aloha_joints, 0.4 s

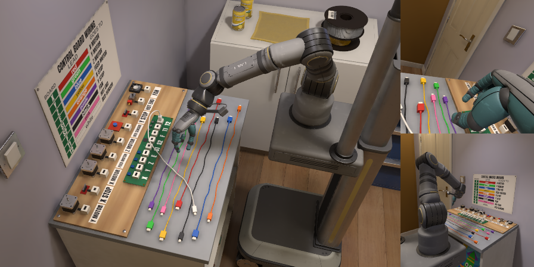R joints -81 30 -60 113 -78 -48 95, 431 337 1015, -6 39 -92, 67 70 25, 12, tips 13 22 105, 13 57 105, 6 36 62. Torso joints 571. Base. Camera 173 1101 1960, 17 -65 -74, -97 -26 0
[-1.413, 0.525, -1.050, 1.971, -1.354, -0.833, 1.661, 0.15, 0.013, 0.022, 0.105, 0.013, 0.057, 0.105, 0.006, 0.036, 0.062, 0.571, 0.000, 0.000, 0.000]

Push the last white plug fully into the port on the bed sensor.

[-1.439, 0.593, -0.886, 1.990, -1.102, -0.761, 1.878, 0.15, 0.013, 0.022, 0.105, 0.013, 0.057, 0.105, 0.006, 0.036, 0.062, 0.572, 0.000, 0.000, 0.000]
